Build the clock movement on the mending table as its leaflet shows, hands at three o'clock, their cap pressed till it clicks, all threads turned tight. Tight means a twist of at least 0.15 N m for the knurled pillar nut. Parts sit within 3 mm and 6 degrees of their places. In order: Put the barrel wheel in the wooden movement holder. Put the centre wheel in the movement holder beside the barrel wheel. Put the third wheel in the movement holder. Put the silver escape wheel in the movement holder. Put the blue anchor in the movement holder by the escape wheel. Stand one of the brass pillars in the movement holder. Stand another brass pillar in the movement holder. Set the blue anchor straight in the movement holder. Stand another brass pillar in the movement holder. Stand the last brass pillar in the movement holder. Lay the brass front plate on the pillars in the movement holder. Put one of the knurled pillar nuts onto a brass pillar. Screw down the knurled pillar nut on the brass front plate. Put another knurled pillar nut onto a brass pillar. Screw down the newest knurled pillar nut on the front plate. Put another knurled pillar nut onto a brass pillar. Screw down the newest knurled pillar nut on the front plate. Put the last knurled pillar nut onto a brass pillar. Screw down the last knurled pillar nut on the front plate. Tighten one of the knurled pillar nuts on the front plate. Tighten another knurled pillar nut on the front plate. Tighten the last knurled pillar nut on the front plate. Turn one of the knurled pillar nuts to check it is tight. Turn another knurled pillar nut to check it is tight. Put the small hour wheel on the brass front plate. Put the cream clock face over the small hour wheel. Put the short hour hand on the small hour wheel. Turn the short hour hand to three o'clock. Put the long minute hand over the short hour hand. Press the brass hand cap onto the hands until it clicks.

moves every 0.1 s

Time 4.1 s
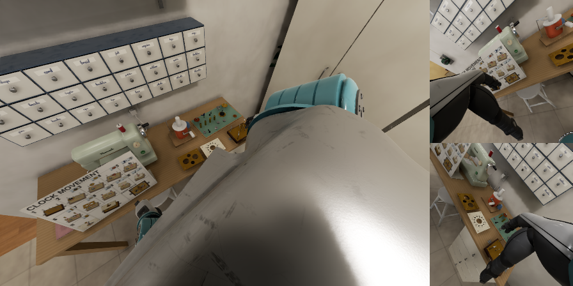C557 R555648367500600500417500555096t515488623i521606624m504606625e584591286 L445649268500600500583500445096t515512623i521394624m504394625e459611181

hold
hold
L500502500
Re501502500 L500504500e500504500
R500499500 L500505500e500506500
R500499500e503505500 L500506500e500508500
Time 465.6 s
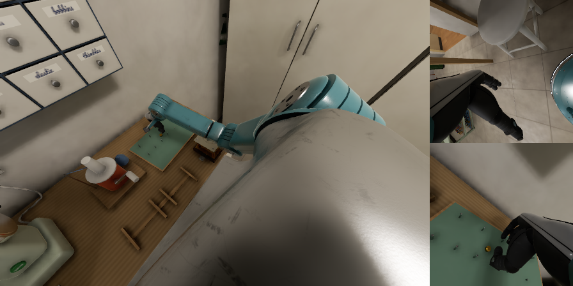C557 R431636359500600499426501567012t517528606i518566608m506543574e517599317 L451688172558577473581449529096t515512623i521394624m504394625e462596134

R499511500
hold
hold
hold
hold
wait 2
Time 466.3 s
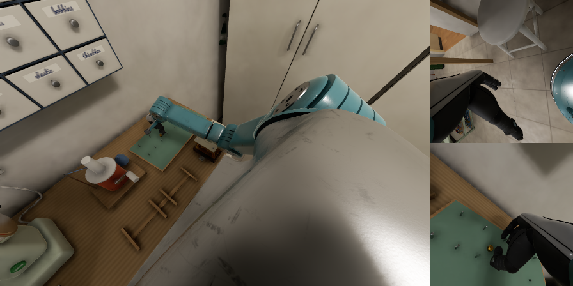C557 R431638359500600500426500567012t517528606i518566608m506543574e517599317 L451688172558577473581449529096t515512623i521394624m504394625e462596134

R500507501
R501515501
R501519500
R500518500
R500517500
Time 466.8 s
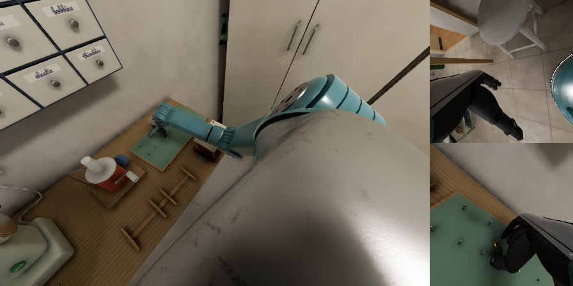C557 R431646359500600499426501567012t517528606i518566608m506543574e517600316 L451688172558577473581449529096t515512623i521394624m504394625e462596134

R501514500
R500508499
hold
hold
hold
Rt501505500i501494500
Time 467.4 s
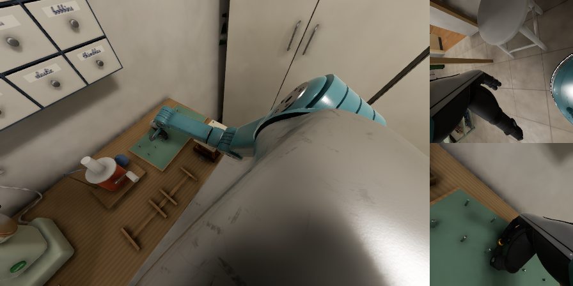C557 R431649359500600500426500567012t517528606i518566608m506543574e517601315 L451688172558577473581449529096t515512623i521394624m504394625e462596134

hold
Ri500494500
Rt500502500i500494500
Rt500501500i501494500
Rt500499500i500499499
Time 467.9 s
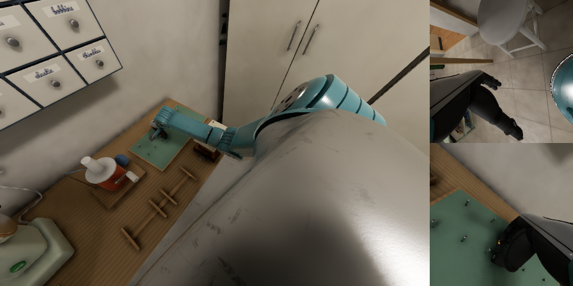C557 R431649359500600500426500567003t518532607i519558609m506543574e517601315 L451688172558577473581449529096t515512623i521394624m504394625e462596134

Rt500500499i500498498
Rt500503498i500497497m500500497
Rt500505497i501495497
Ri501496498m500500497
Rt500505498i501494498m500500497
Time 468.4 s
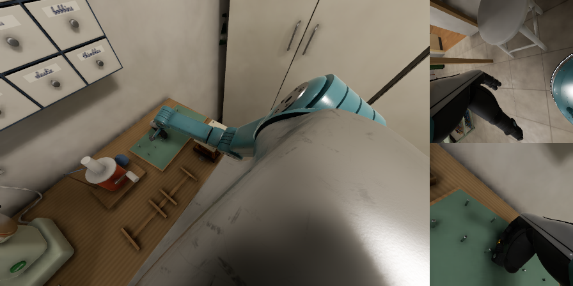C557 R431649359500600500426500567002t518534605i518558608m506543571e517601315 L451688172558577473581449529096t515512623i521394624m504394625e462596134

Rm500500497
Rm500500497
Rt501504498m500500497
hold
R501494500m500500497
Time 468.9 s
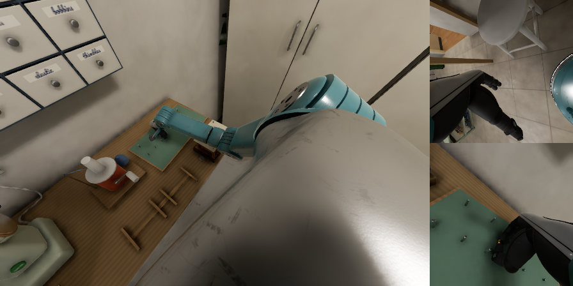C557 R431649359500600500426500567001t518534606i518557608m506544566e517601315 L451688172558577473581449529096t515512623i521394624m504394625e462596134

R503482500
R512473498501497501500
R527472495501492501500t500504498m500501498
R539475493500488500500
R546479492500486500500
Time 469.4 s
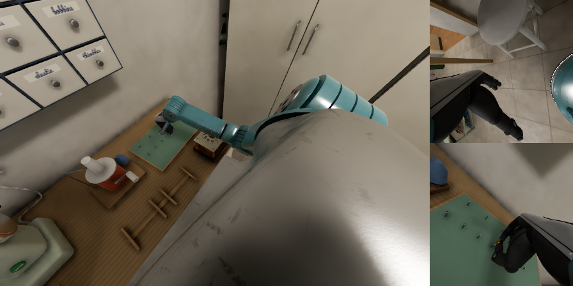C557 R444636357499600501418499557002t518534606i518557608m506544563e529601318 L451688172558577473581449529096t515512623i521394624m504394625e462596134

R549481492500485501500
R550482491500485501500
R549482491500485500500
R549482491500485500500
R549481491499485501500
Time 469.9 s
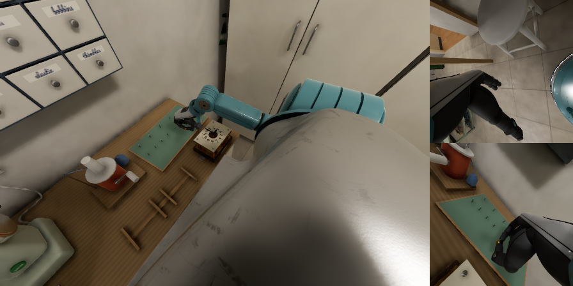C557 R467627352498600502407497535002t518534606i518557608m506545563e558594322 L451688172558577473581449529096t515512623i521394624m504394625e462596134

R550481491499485501500e552472499
R549481492500486500500e548472494
R547482492500486500500e543473489
R542487493500487500500
R535496495500490500500
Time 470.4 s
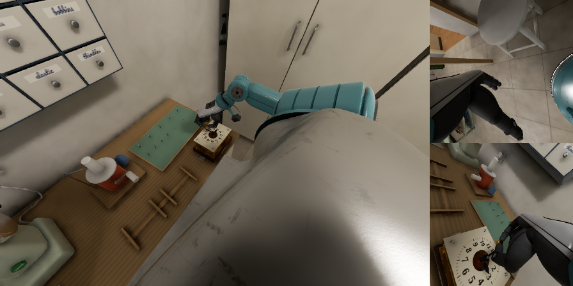C557 R492618348496600501401496510002t518534606i518557608m506545563e582581318 L450688172558577473581449529096t515512623i521394624m504394625e462596134

R523506497500493500500
R512513499
R504514500
R501508500
hold
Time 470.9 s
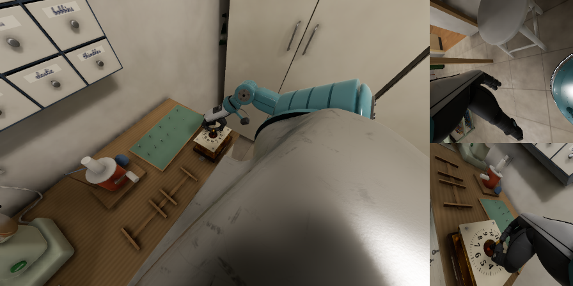C557 R498623347496600501400496504002t518534606i518557608m506545563e586580313 L451688172558577473581449529096t515512623i521394624m504394625e462596134

hold
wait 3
R499500501498500499500
R499501501497500497500
hold
R500503500
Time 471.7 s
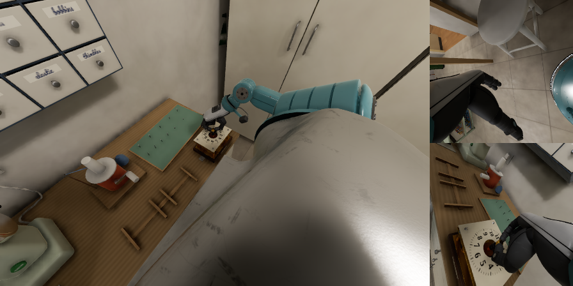C557 R498623347499600498400499504002t518534606i518557608m506545563e585579316 L451688172558577473581449529096t515512623i521394624m504394625e462596134

R500504500
R500505500
hold
hold
hold
R500501500
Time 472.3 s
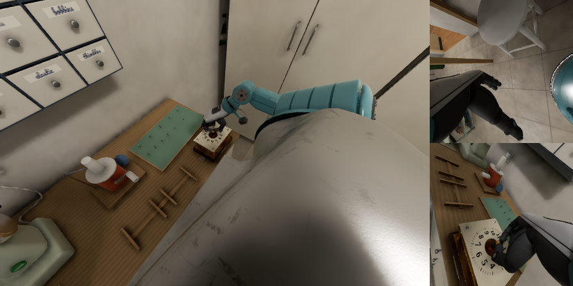C557 R498625347499600498400499504002t518534606i518557608m506545563e585580315 L451688172558577473581449529096t515512623i521394624m504394625e462596134

R500502500
R500502500
hold
hold
Rt500508496i502489494m500500501
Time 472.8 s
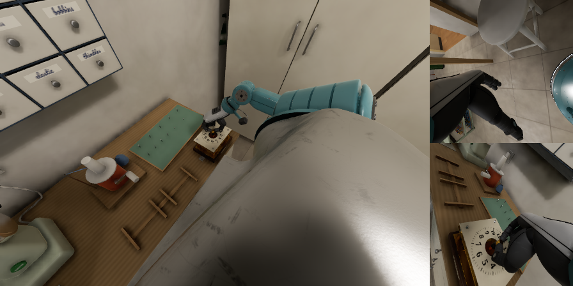C557 R498625347499600498400499504002t518534606i518557608m506545563e585580315 L451688172558577473581449529096t515512623i521394624m504394625e462596134

Rt502515492i504484489
Rt502517490i504482487
Rt502518490i504481487
Rm500500499
hold
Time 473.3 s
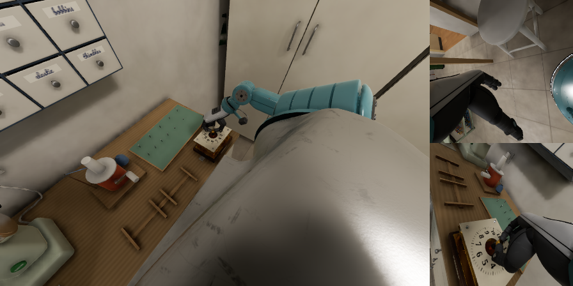C557 R498625347499600498400499504002t518534606i519557608m506545564e585580315 L451688172558577473581449529096t515512623i521394624m504394625e462596134

hold
R500502500
R500504500
R500505500
R500507500
R500508500
R500510500
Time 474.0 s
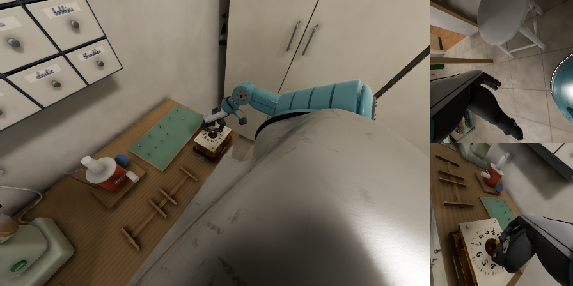C556 R498625348498600498400498504002t518534606i519557608m506545563e585580316 L450688172558577473581449529096t515512623i521394624m504394625e462596135

R500511500
R500512500
hold
hold
R500511500
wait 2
R500508500
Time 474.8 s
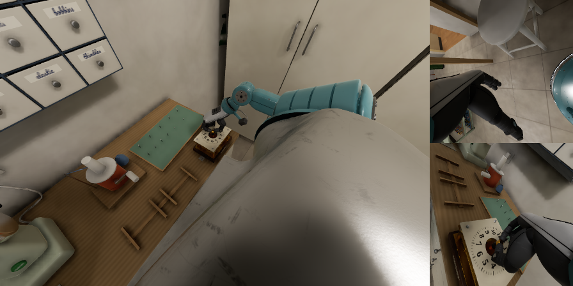C556 R498626348498600498400498504002t518534605i519557608m506545563e585580316 L450688172558577473581449529096t515512623i521394624m504394625e462596135

R500504500
R500501500
R500499499
R500499500
R500499500
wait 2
R500497500t501515491i503484489m500501500
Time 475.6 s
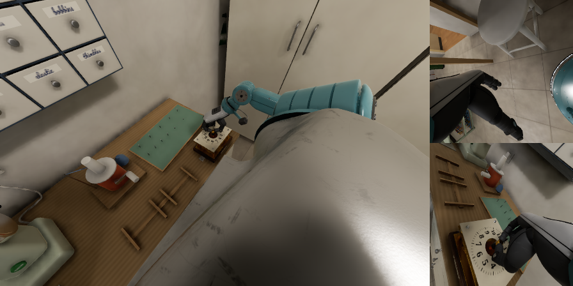C557 R498625347499600498400499504001t518534606i519557609m506545563e585580315 L451688172558577473581449529096t515512623i521394624m504394625e462596134

R500495500t501512493i502486491
Rt501510494i502488492
Rt501509495i502489493
R500497499t501508496i500490494
Rt500507496i498491494
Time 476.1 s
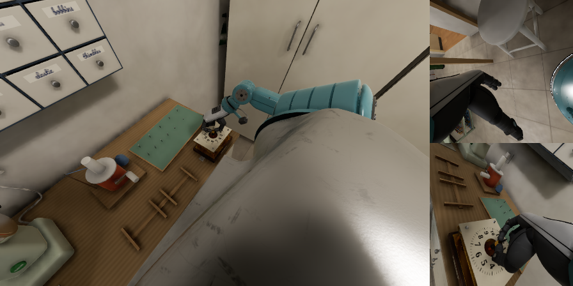C557 R498624347499600498400499504002t518534607i522557609m506545563e585580315 L451688172558577473581449529096t515512623i521394624m504394625e462596134

R500500500t501507496
hold
Ri501492495
hold
R500500500
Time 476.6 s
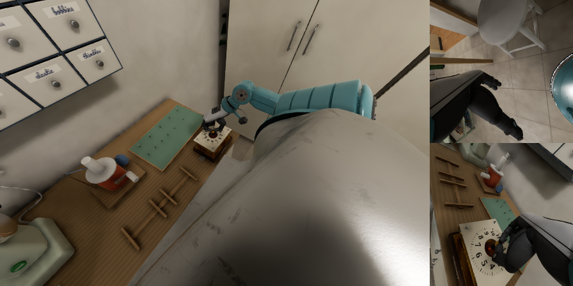C557 R498624347499600498400499504002t517534607i518557609m506545563e585580316 L451688172558577473581449529096t515512623i521394624m504394625e462596134

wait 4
Rt501503498i501496498
Rt500499500i500500501
Ri500501500
Rt500498500i500502500
Rt500497500i500503499
Rt500496500i499504500
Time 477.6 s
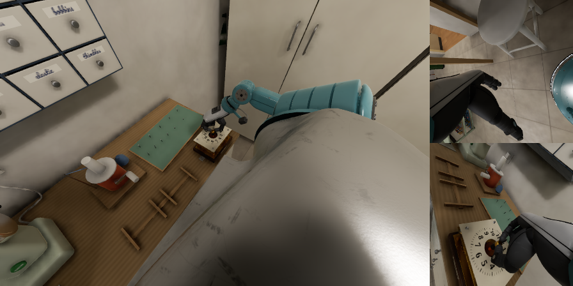C557 R498624347499600498400499504006t518531607i518559608m506545563e585580316 L451688172558577473581449529096t515512623i521394624m504394625e462596134

Rt500494501i499508499m500499505
Rt500497500m500499506
Rm500500506
Rt500501499m500500506
R500492500m500499505
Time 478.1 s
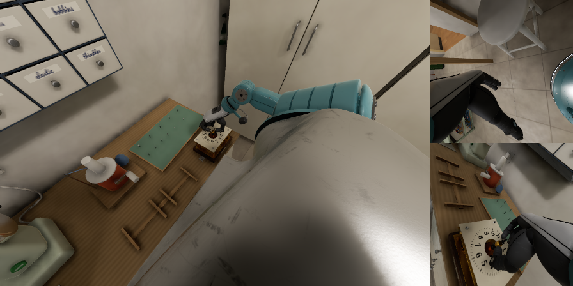C557 R498624347499600498400499504013t518527607i517566608m506545570e585580316 L451688172558577473581449529096t515512623i521394624m504394625e462596134

R501478500m500499504
R501472500
R500475500m500500501
R500483500
hold
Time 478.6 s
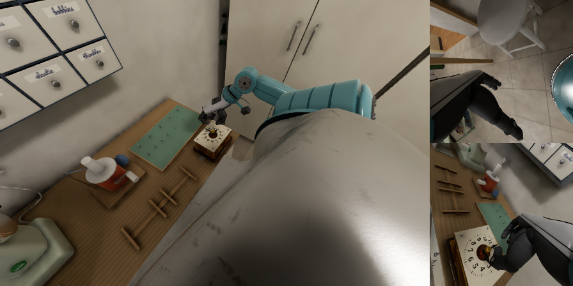C557 R498613347499600498400499504012t518528606i517566608m506544574e586577318 L451688172558577473581449529096t515512623i521394624m504394625e462596134

hold
hold
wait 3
R500486501t499494501i499505500
R503471502t498490501i498511500
R511461509t497487505i498516506
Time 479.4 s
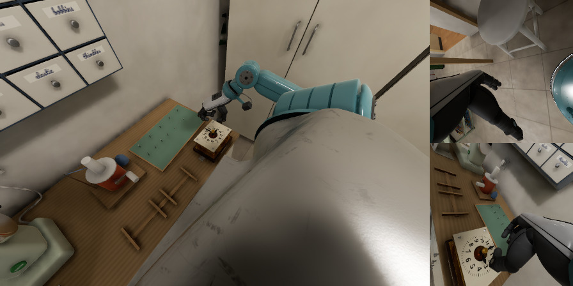C557 R498607347498600498400499504019t517523607i517571608m506544574e586575320 L451688172558577473581449529096t515512623i521394624m504394625e462596134

R521460517t497485512i498517515
R528467524t499483516i499518516
R531477526t500480512i500517510
R526485522t502481505i501513503
R518490515t502487500i501509499
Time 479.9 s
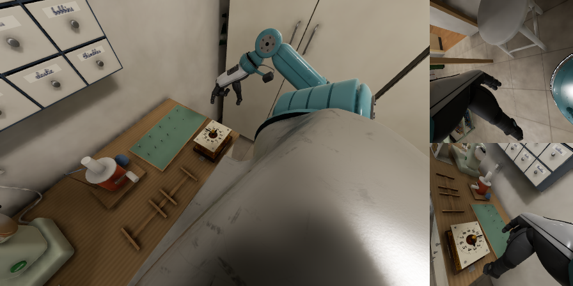C557 R512592359498600498400498504060t515496624i515600625m506544574e587572321 L450688172558577473581449529096t515512623i521394624m504394625e462596134

R509495508t500493499i500506498
Rt499496499i500503499
hold
R500500500
hold
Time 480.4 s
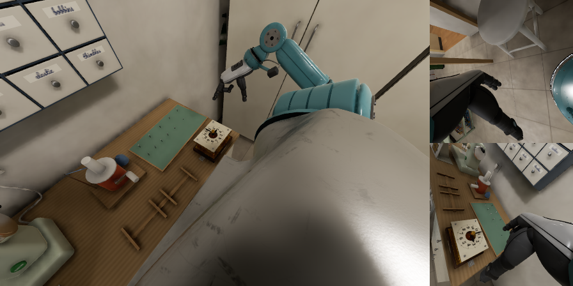C557 R514590361498600498400499504071t515488623i515605624m506544574e588571321 L451688172558577473581449529096t515512623i521394624m504394625e462596134

hold
hold
hold
hold
hold
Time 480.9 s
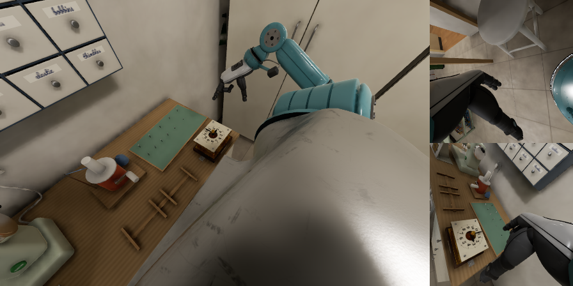C557 R514590361499600498400499504071t515488623i515606624m506544574e588571321 L451688172558577473581449529096t515512623i521394624m504394625e462596134

hold
hold
hold
hold
hold
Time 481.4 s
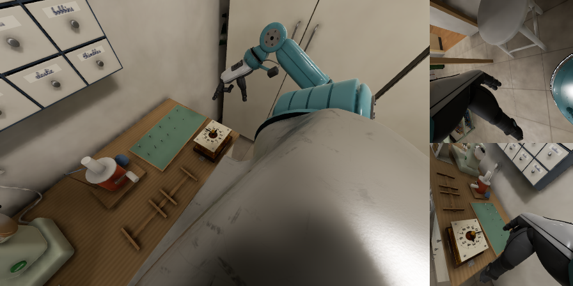C557 R514590361499600498400499504071t515488623i515606624m506544574e588571321 L451688172558577473581449529096t515512623i521394624m504394625e462596134

done
